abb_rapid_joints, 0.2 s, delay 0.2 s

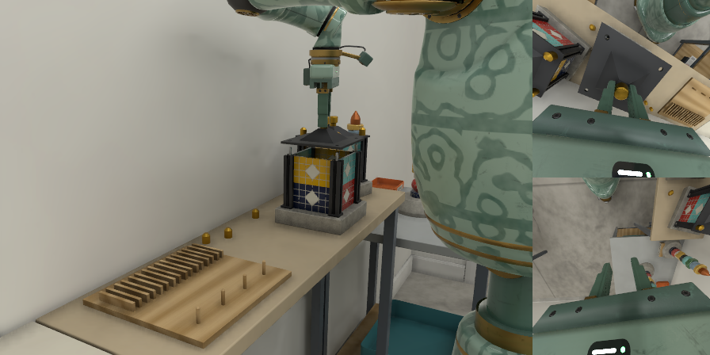R joints 106 74 -83 119 -126 131 -129, 361 -348 371, 1 0 -100, 78 62 1, 34. L joints 95 12 -100 81 -116 98 -98, 475 21 228, -1 0 -100, -68 74 1, 23. Torso joints 451. Base. Camera -383 701 379, 82 -51 -25, -53 -85 0
T_ROB_R: MoveAbsJ [105.6,73.5,-83.4,119.3,-125.6,131.1,-128.9], vmax, fine, tool0;
T_ROB_R: g_MoveTo 34.4;
T_ROB_L: MoveAbsJ [95.0,11.6,-99.8,81.4,-115.7,97.8,-98.1], vmax, fine, tool0;
T_ROB_L: g_MoveTo 22.8;
Set_torso [451.4];
Set_base [0.0,0.0,0.0];

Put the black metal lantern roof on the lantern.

T_ROB_R: MoveAbsJ [105.6,73.6,-83.3,119.3,-125.5,131.1,-128.9], vmax, fine, tool0;
T_ROB_L: MoveAbsJ [94.4,11.3,-99.8,80.9,-116.2,96.9,-97.7], vmax, fine, tool0;
T_ROB_L: g_MoveTo 0.1;
Set_base [0.0,0.2,0.0];
